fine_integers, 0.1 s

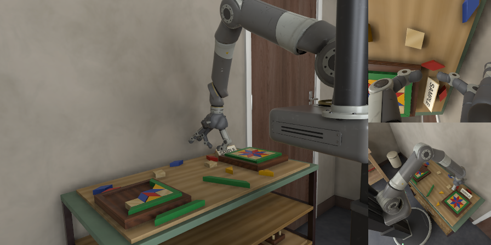R 693 21 872, 11 4 -99, 93 36 12, 31, tips 0 -28 158, 30 125 156, 0 26 160, -30 125 157. Base. Camera -400 635 1182, 91 -39 -14, -40 -92 -5
69321,2133,87214,17336,25307,1438,3137,0,-2850,15768,3035,12510,15643,0,2618,16035,-3034,12471,15668,0,0,0

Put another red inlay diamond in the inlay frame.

69464,2285,87297,12960,28219,1153,3110,0,-2758,15674,3034,12524,15628,0,2631,16046,-3034,12511,15731,-3,1,2
